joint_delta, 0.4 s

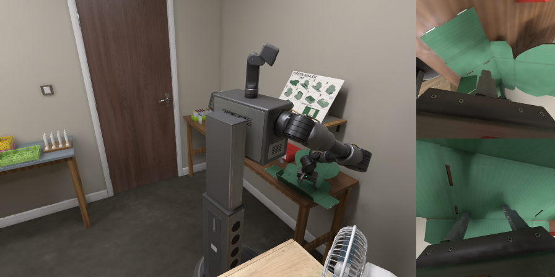R joints 58 28 -100 102 -49 -50 130, 476 -134 18, 39 12 -91, -29 96 0, 76. L joints 70 29 -104 107 -40 -27 19, 472 65 96, 22 -44 -87, 67 -59 46, 0. Torso joints 853. Base. Camera -824 -777 928, 56 72 -41, 78 -62 -1

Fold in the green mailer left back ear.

R496499496491509505489501 L482495498344578569374501 B500500500
